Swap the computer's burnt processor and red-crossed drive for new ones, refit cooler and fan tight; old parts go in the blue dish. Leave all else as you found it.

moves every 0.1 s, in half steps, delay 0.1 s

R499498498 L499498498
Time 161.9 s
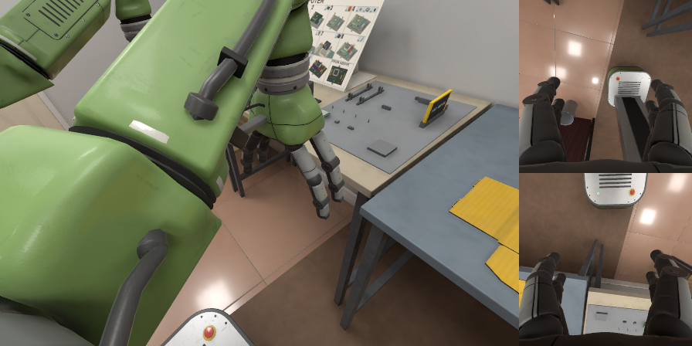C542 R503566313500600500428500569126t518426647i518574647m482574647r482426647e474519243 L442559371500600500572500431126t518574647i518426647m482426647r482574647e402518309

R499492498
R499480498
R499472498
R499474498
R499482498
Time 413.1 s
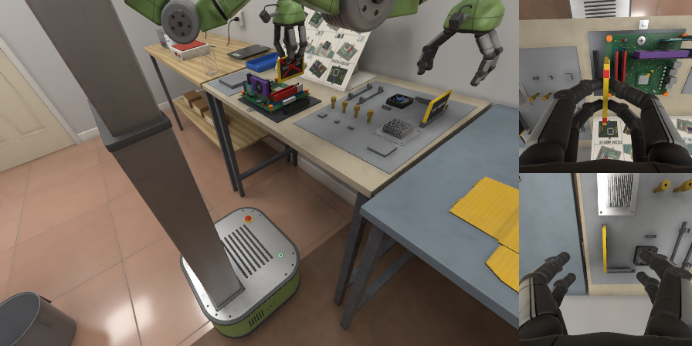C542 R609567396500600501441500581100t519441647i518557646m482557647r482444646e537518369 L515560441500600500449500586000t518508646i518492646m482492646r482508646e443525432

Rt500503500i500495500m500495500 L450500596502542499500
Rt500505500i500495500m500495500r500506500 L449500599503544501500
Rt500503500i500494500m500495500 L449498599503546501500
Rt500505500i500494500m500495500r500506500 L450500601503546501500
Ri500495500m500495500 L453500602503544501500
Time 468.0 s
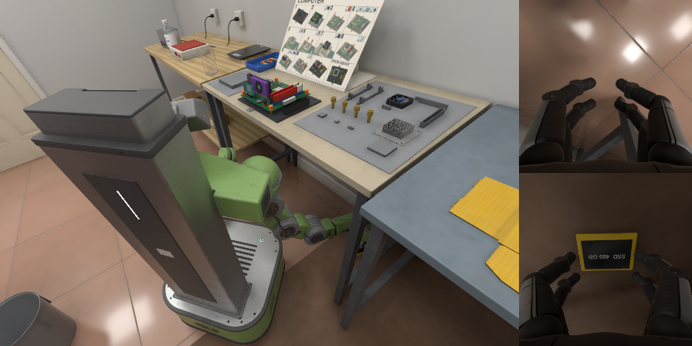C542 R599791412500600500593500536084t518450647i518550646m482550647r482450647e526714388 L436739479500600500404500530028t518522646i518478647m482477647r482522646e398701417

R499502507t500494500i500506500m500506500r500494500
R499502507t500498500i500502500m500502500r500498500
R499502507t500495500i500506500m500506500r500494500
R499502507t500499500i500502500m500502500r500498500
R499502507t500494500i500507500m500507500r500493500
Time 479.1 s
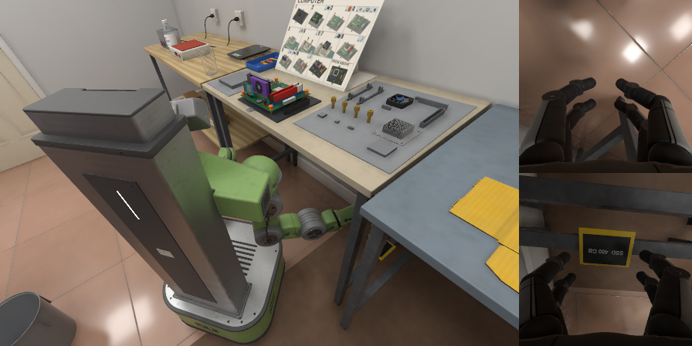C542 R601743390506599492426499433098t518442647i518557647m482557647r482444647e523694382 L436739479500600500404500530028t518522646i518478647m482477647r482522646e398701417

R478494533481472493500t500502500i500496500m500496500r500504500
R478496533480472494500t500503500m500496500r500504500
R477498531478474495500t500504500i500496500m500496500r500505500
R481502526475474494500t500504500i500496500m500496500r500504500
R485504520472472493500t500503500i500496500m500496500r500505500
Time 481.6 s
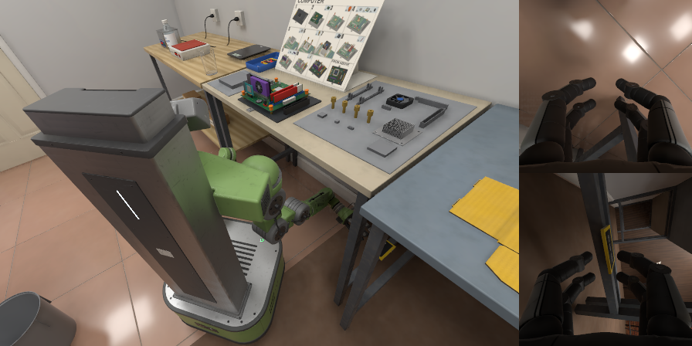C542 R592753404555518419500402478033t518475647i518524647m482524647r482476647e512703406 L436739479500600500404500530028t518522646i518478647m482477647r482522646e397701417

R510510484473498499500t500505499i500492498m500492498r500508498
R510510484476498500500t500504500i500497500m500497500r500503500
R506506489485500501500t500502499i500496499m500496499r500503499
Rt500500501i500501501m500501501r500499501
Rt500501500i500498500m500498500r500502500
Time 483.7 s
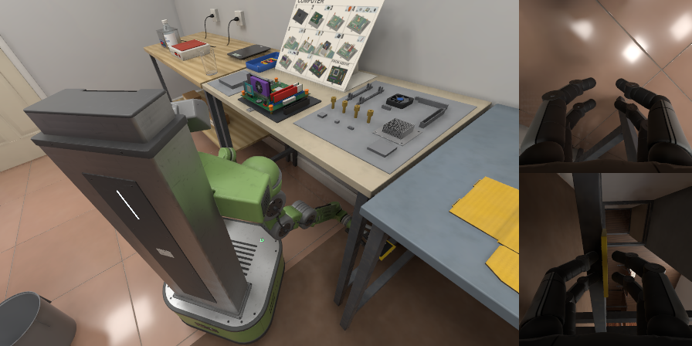C542 R601755391556500417500400500018t518483647i518517646m482517647r482483647e519708404 L436739479500600500404500530028t518522646i518478647m482477647r482522646e398702417

Rt500505500i500495500m500495500r500505500
Rt500505500i500495500m500495500r500505500
Rt500505500i500495500m500495500r500505500
Rt500501500i500495500m500499500r500501500
Rt500510495i500486493m500485493r500514493
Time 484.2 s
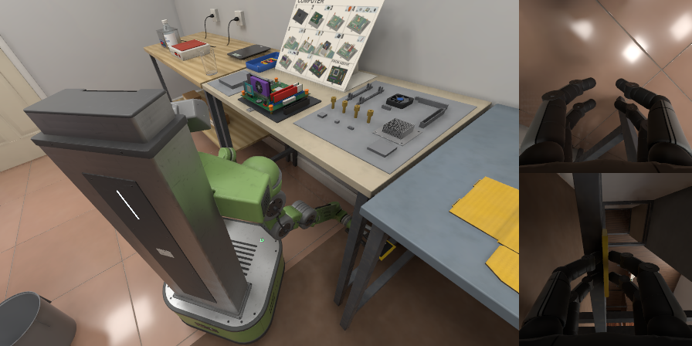C542 R601755391556500417500400500005t518490647i518511647m482511647r482490647e519708404 L436739479500600500404500530028t518522646i518478647m482477647r482522646e398702417

Rt500520488i500472483m500471483r500528483
Rt500528483i500463474m500463474r500538474
Rr500536475
Rt500526484i500465476
Rm500464476
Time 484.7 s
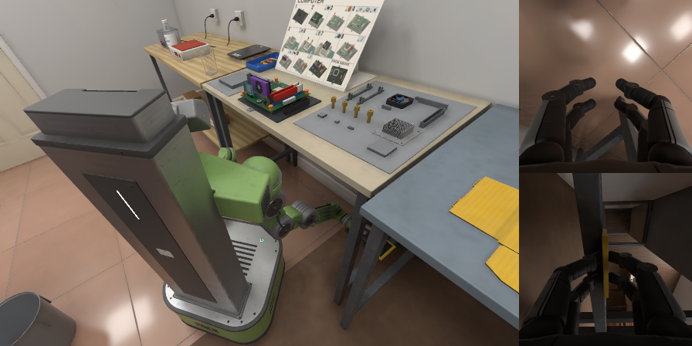C542 R601755391556500417500400500000t518492646i518509646m482508646r482492646e519708404 L436739479500600500404500530028t518522646i518478647m482477647r482522646e398702417

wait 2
R497488504e487508491
R493478508
R487476515501498502500
R484480523504498505500
R475482536512500507500
R467480547519502511500
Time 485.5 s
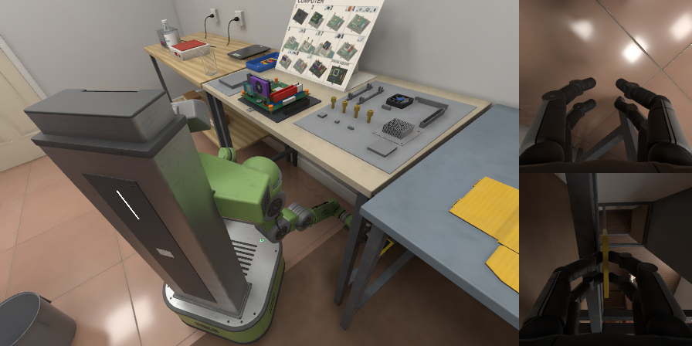C542 R598751394557502418502400498000t518492646i518509646m482508646r482492646e514709402 L436739479500600500404500530028t518522646i518478647m482477647r482522646e398702417

R462478551519500513500
R461480549523502511500
R464482546537506504500
R467482542549510497500
R468482540555514494500
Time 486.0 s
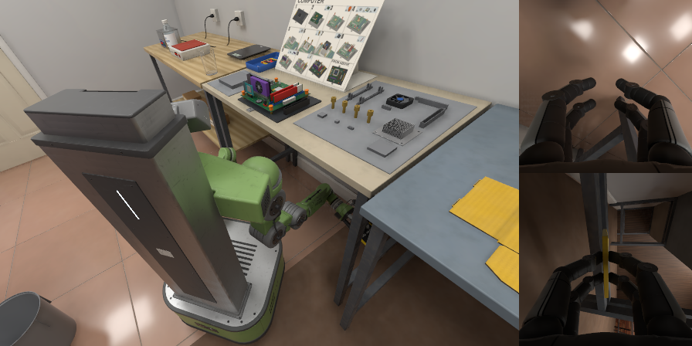C542 R589747407555526421510404476000t518492646i518509646m482508646r482492646e507705402 L436739479500600500404500530028t518522646i518478647m482477647r482522646e398702417

R467482538555518494500
R467482538555522494500
R466484536553524495500
R466486536554526497500
R466486536553528499500
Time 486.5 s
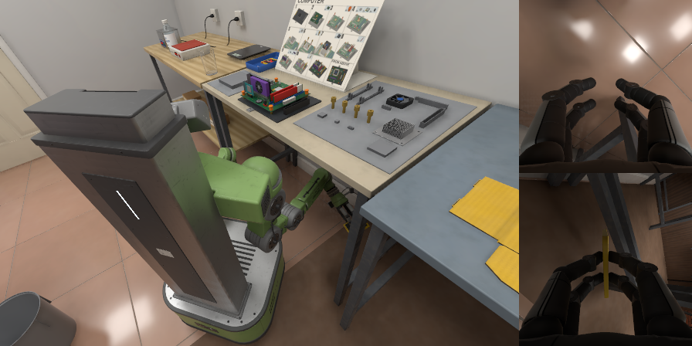C542 R580744418546560434498427432000t518492646i518509646m482508646r482492646e503702399 L436739479500600500404500530028t518522646i518478647m482477647r482522646e398702417

R465486534552532502500
R465486534548534504500
R463488533547534506500
R462490531545536507500i500464475r500535476
R461492530544538510500
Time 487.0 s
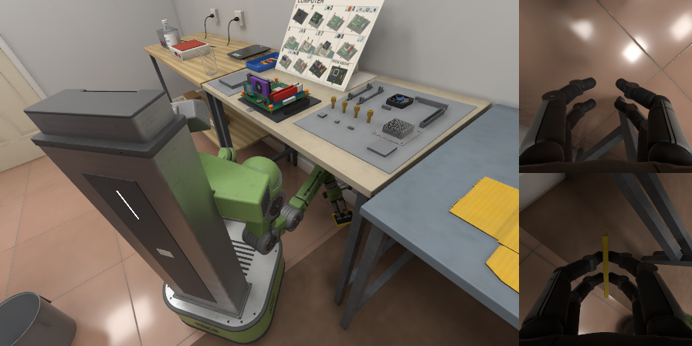C542 R570742428529586458477464410000t518492646i518509646m482508646r482492646e502701396 L436739479500600500404500530028t518522646i518478647m482477647r482522646e398702417

R457494531543540511500e495494485
R446494536534546506500e488488488
R434496542524552500500e479486492
R422498546518558496500
R414498547516562497500
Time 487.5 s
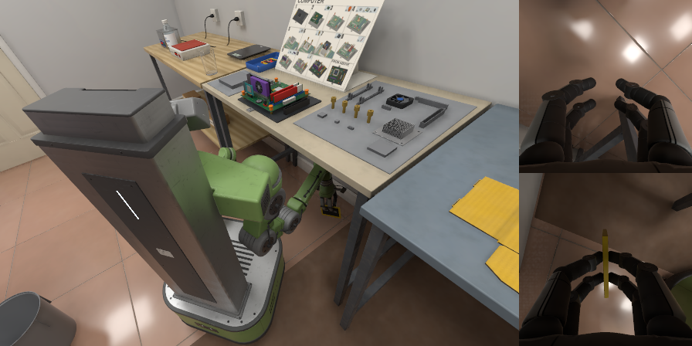C542 R556741438514597481443492418000t518492646i518509646m482508646r482492646e499699393 L436739479500600500404500530028t518522646i518478647m482477647r482522646e398701417

R412500548517562499500
R414500547517564499500
R413500545515564499500
R413500545513564500500
R414500547512564503500
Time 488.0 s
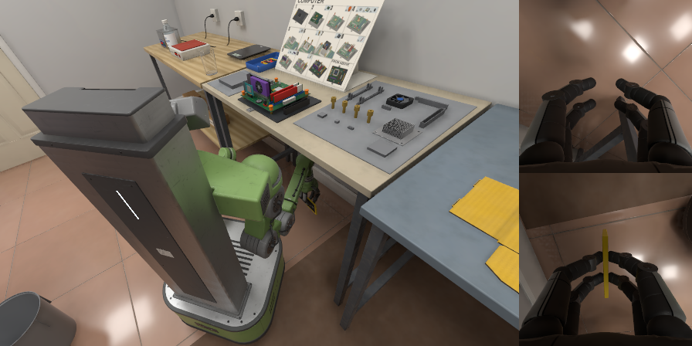C542 R533741451508599490408504462000t518492646i518509646m482508646r482492646e493703393 L436739479500600500404500530028t518522646i518478647m482477647r482522646e397701417

R414502547513562505500
R418500545511560506500
R426500539509554505500
R442500532509542505500
R457498522506530504500
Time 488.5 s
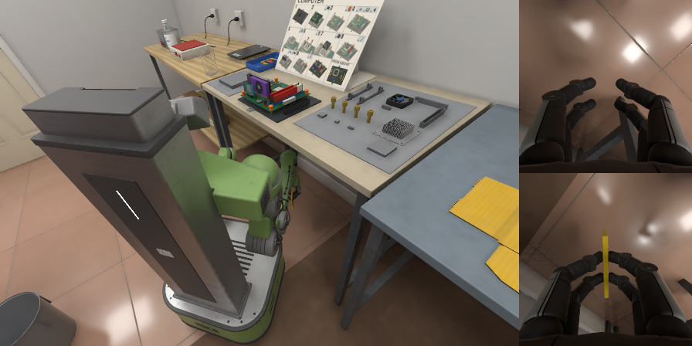C542 R511741463502600497401503516000t518492646i518509646m482508646r482492646e490705395 L436739479500600500404500530028t518522646i518478647m482477647r482522646e397701417

R478498510504516503500
hold
hold
hold
hold
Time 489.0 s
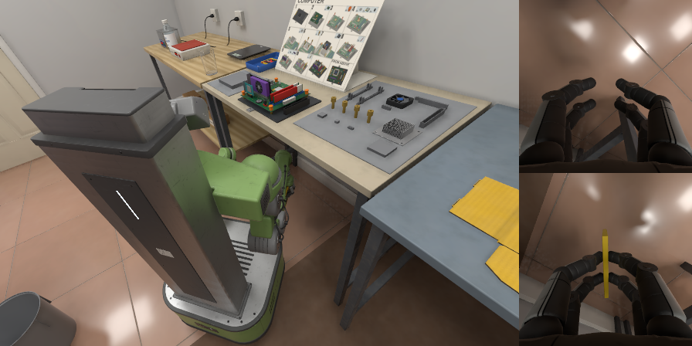C542 R505741466500600500405500530000t518492646i518509646m482508646r482492646e489706396 L436739479500600500404500530028t518522646i518478647m482477647r482522646e397701417

hold
R502500499
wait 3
B498501497
B492503488
B483506475
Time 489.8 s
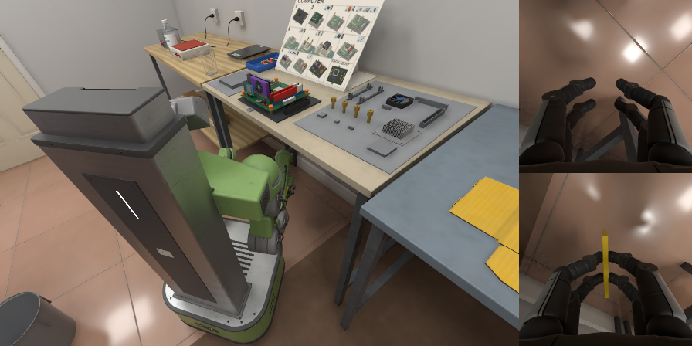C542 R505742466500600500405500530000t518492646i518509646m482508646r482492646e489707396 L436739479500600500405500530028t518522646i518478647m482477647r482522646e397701417

B474510461
B466513449
B460516440
B455519432
B451521426
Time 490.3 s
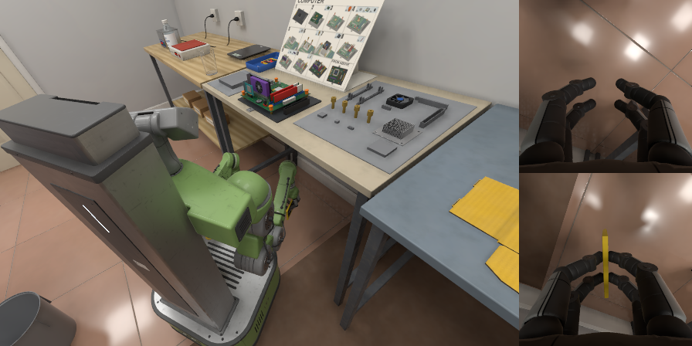C542 R509741442500600500410500544000t518492646i518509646m482508646r482492646e482707375 L442739465500600500410500544028t518522646i518478647m482477647r482522646e395701410

B450522423
B450522423
B451521425
B454519430
B459517437
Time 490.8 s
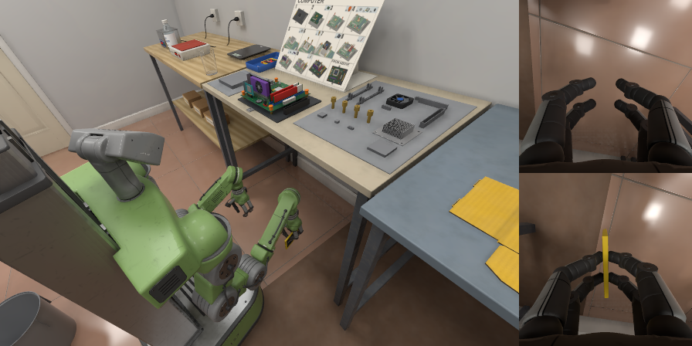C542 R505741397500600500426500567000t518492646i518509646m482508646r482492646e461707341 L448739438500600500426500567028t518522646i518478647m482477647r482522646e387701398

B465514447
B472511458
B480508470
B489504483
hold
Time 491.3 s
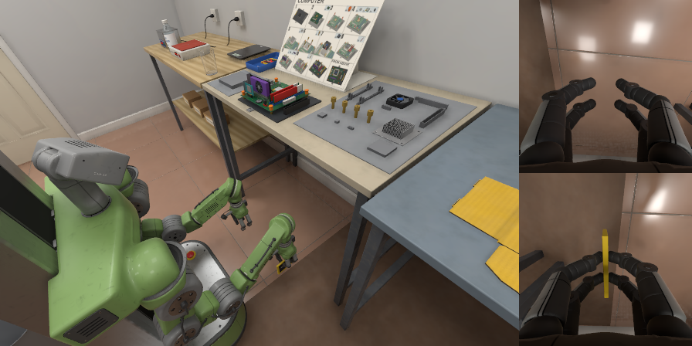C542 R497741369500600500439500579000t518492646i518509646m482508646r482492646e443707322 L447739420500600500439500579028t518522646i518478647m482477647r482522646e381701392

Ri500464474m500465477r500535477
hold
hold
hold
hold
hold
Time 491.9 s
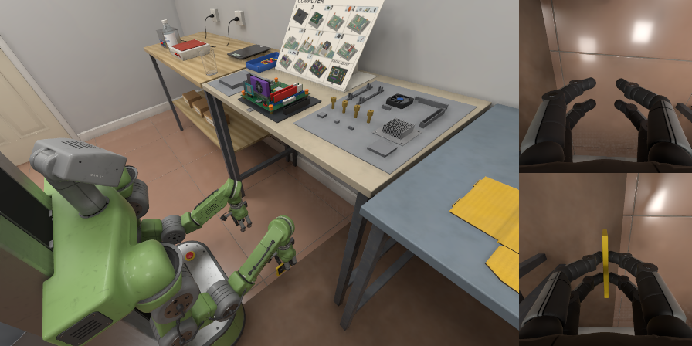C542 R496741368500600500440500580000t518492646i518508646m482508646r482492646e442707321 L447739419500600500440500580028t518522646i518478647m482477647r482522646e380701391

R500494500 L500496500
R500488500e500490500 L500490500e500490500
R500482500e500484500 L500482500e500482500
R500476500e500478500 L500474500e500476500
R500470500e500472500 L499470498e500472500
R500462500e500464500 L499464498e500466500
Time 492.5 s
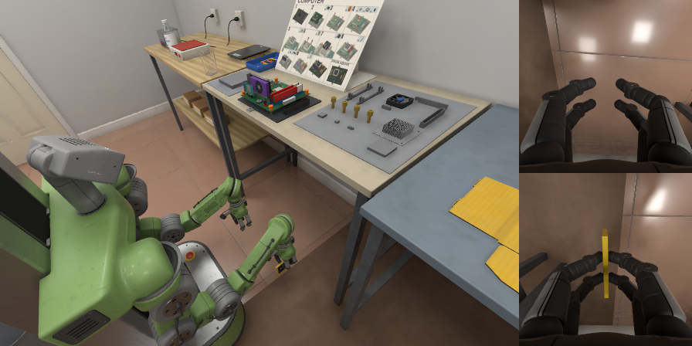C542 R496738368500600500440500580000t518492646i518508646m482508646r482492646e442703321 L447736419500600500440500580028t518522646i518478647m482477647r482522646e380698391

R499456498e500458500 L500458500e500460500
R497452499e500452500 L500452500e501454502
R498446501e500448500 L498446501e501450502
R500446500e501448502 L498446501e500450500
R500450500e500452500 L500450500e500452500
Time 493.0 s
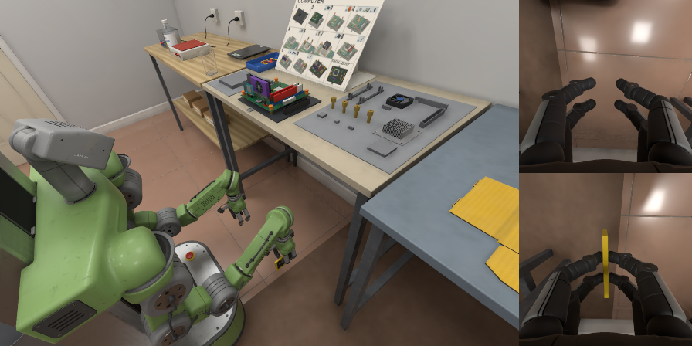C542 R496726368500600500440500580000t518492646i518508646m482508646r482492646e442692321 L447724419500600500440500580028t518522646i518478647m482477647r482522646e380687391

R500454500e500454500 L499454498e500454500
R500452500e500452500 L500452500e500454500
R499452498e500454500 L500454500e500454500
R499454498e500456500 L500454500e500456500
R500456500e500456500 L499456498e500456500
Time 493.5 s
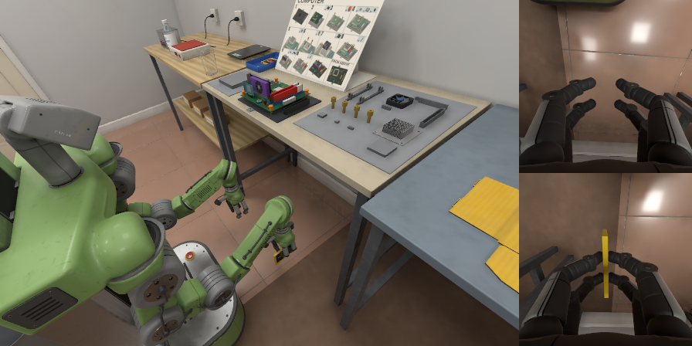C542 R496714368500600500440500580000t518492646i518508646m482508646r482492646e442679321 L447711419500600500440500580028t518522646i518478647m482477647r482522646e380674391

R500452500e500454500 L500454500e500454500
R499452498e500454500 L500452500e500454500
R499452498e500454500 L498450501e500454500
R498454501e500456500 L497454499e500456500
R498454501e501456502 L499456498e500456500
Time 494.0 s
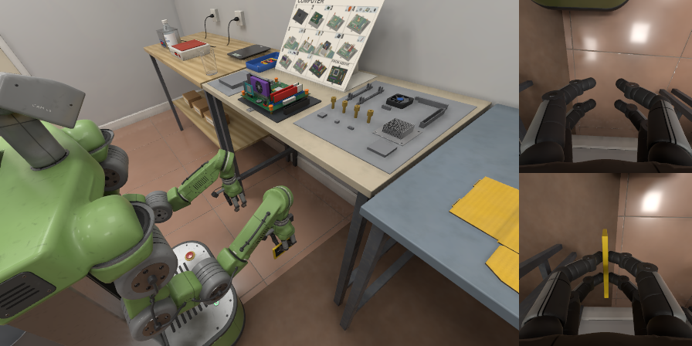C542 R496702368500600500440500580000t518492646i518508646m482508646r482492646e442667321 L447699419500600500440500580028t518522646i518478647m482477647r482522646e381662391

R500456500e500458500 L500456500e500456500
R500456500e500458500 L500456500e500458500
R499458498e500460500 L500458500e500460500
R497458499e500460500 L500458500e500460500
R500458500e500460500 L499458498e500460500
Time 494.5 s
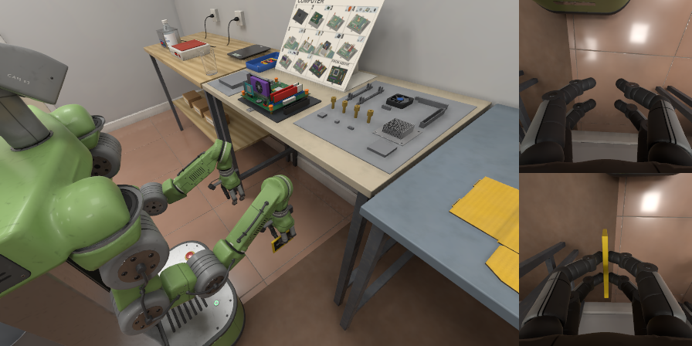C542 R496690368500600500440500580000t518492646i518508646m482508646r482492646e442655321 L447688419500600500440500580028t518522646i518478647m482477647r482522646e380650391

R500458500e501460502 L499460498e500460500
R500458500e500460500 L500460500e500460500
R497456499e500456500 L498456501e500458500
R497456499e500458500 L498456501e500458500
R499456498e500456500 L499456498e500458500
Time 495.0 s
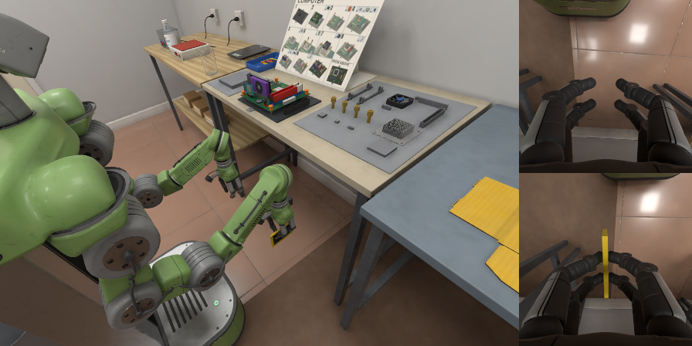C542 R496679368500600500440500580000t518492646i518508646m482508646r482492646e442645321 L447677419500600500440500580028t518522646i518478647m482477647r482522646e380639391

R500454500e501456502 L499454498e500456500
R500452500e501454502 L500452500e500454500
R500454500e501456502 L498456501e500456500
R499456498e500458500 L499458498e500458500
R497458499e500460500 L499458498e500460500
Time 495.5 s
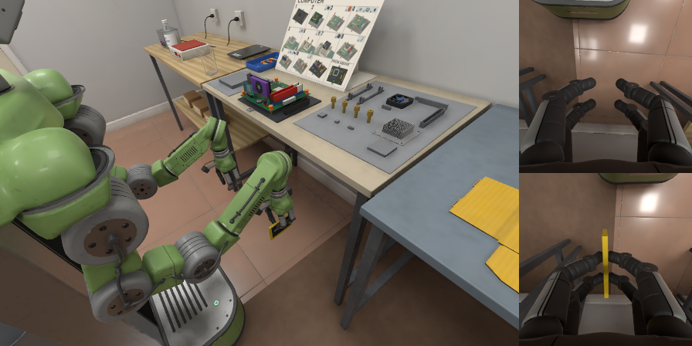C542 R496667368500600500440500580000t518492646i518508646m482508646r482492646e442633321 L447665419500600500440500580028t518522646i518478647m482477647r482522646e380628391

R497460499e500460500 L499458498e500460500
R500458500e501460502 L498458501e501460502
R500458500e501460502 L498460501e500460500
R500460500e501462502 L500460500e500462500
R497462499e500462500 L499460498e500462500
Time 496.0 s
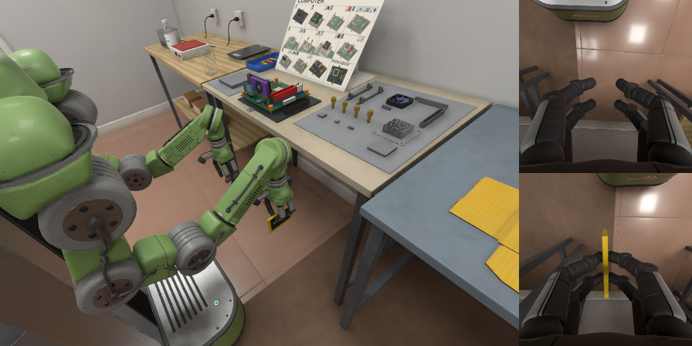C542 R496657368500600500440500580000t518492646i518508646m482508646r482492646e442622321 L447654419500600500440500580028t518522646i518478647m482477647r482522646e380617391

R499460498e500462500 L499460498e500462500
R499460498e500462500 L499460498e500462500
R500460500e501462502 L500462500e501462502
R498464501e501464502 L498464501e500464500
R498470501e500470500 L498470501e498468501
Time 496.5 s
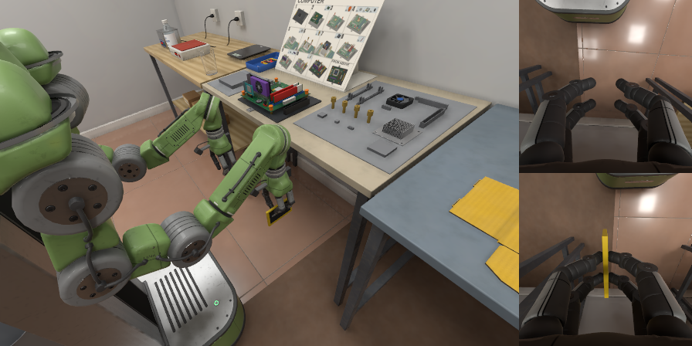C542 R496647368500600500440500580000t518492646i518508646m482508646r482492646e442612321 L448644419500600500440500580028t518522646i518478647m482477647r482522646e380607391

R499476498e500478500 L497476499e497476499
R499482498e500484500 L499484498e500482500
R499490498e500490500 L499490498e500490500
Re501498502 Le503498501
Re500500500 Le500500500
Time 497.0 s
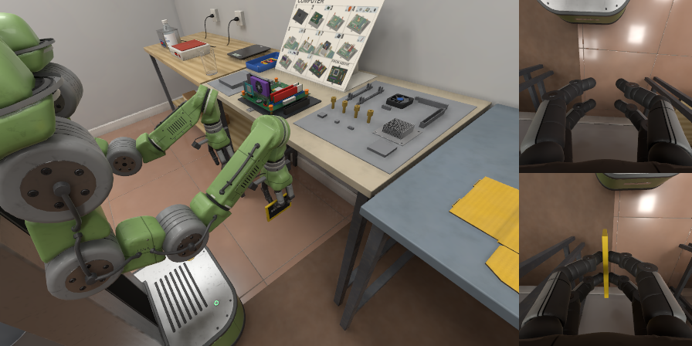C542 R496642368500600500440500580000t518492646i518508646m482508646r482492646e442607321 L447639419500600500440500580028t518522646i518478647m482477647r482522646e380601391

R500496500
hold
hold
R497496499 L500496500
R497492499e500492500 L500492500e501492502
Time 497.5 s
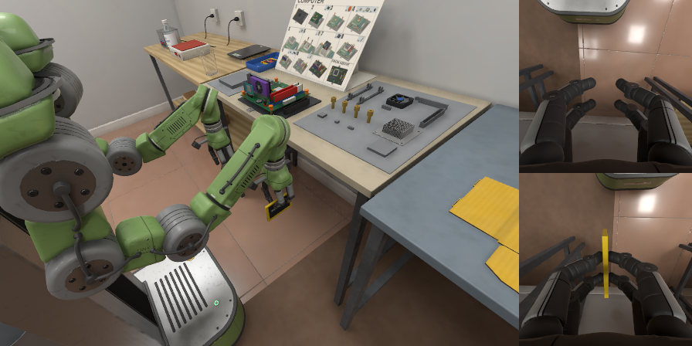C542 R496641368500600500440500580000t518492646i518508646m482508646r482492646e442607321 L447639419500600500440500580028t518522646i518478647m482477647r482522646e380601391

R500484500e500484500 L497484499e500484500
R500474500e501476502 L497476499e500478500
R497468499e500470500 L499468498e500470500
R497462499e500462500 L500462500e503462501
R499454498e501456502 L497454499e501456502
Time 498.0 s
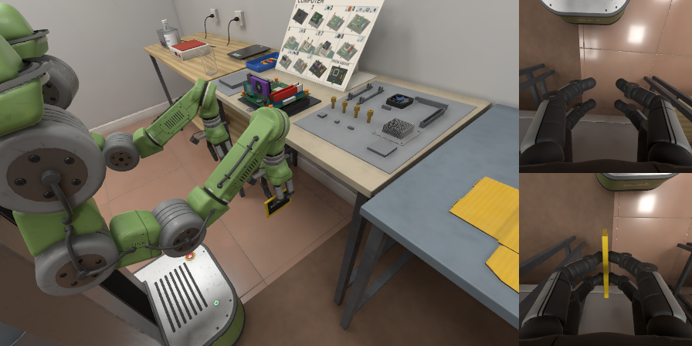C542 R496636368500600500440500580000t518492646i518508646m482508646r482492646e442602321 L448633419500600500440500580028t518522646i518478647m482477647r482522646e380596391

R500446500e503450501 L497448499e501452502
R500442500e501446502 L499442498e503448501
R497446499e501448502 L500446500e503448501
R497450499e500452500 L500450500e500450500
R500452500e501454502 L497454499e500454500
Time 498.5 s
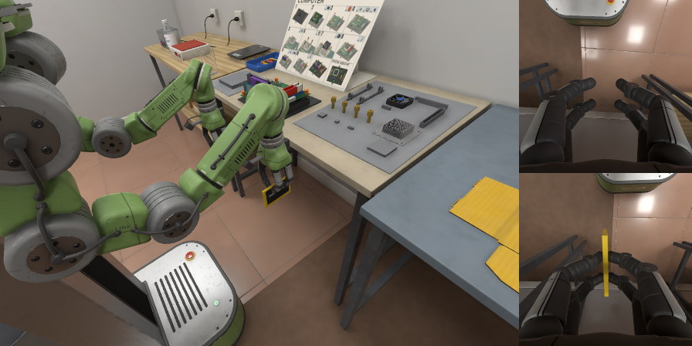C542 R496622368500600500440500580000t518492646i518508646m482508646r482492646e442589321 L448619419500600500440500580028t518522646i518478647m482477647r482522646e380583391

R500454500e501456502 L497456499e500458500
R499454498e500456500 L497456499e500458500
R497454499e500454500 L500454500e503454501
R497452499e500454500 L499452498e503454501
R497454499e501456502 L499456498e500456500
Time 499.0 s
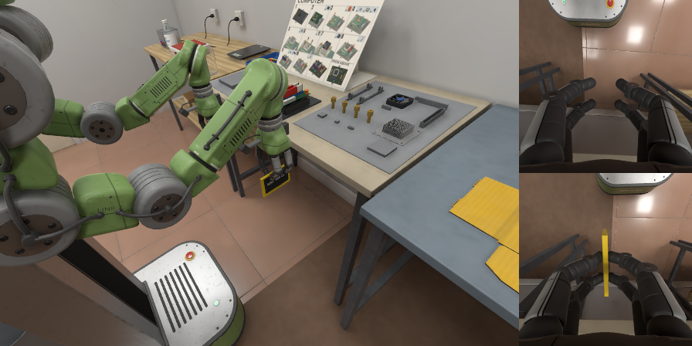C542 R496610368500600500440500580000t518492646i518508646m482508646r482492646e442577321 L448607419500600500440500580028t518522646i518478647m482477647r482522646e380571391

R500454500e501456502 L497456499e500456500
R500456500e501458502 L498456501e500456500
R499458498e500460500 L498458501e501458502
R497460499e500460500 L499460498e500460500
R497456499e501456502 L499456498e502458499
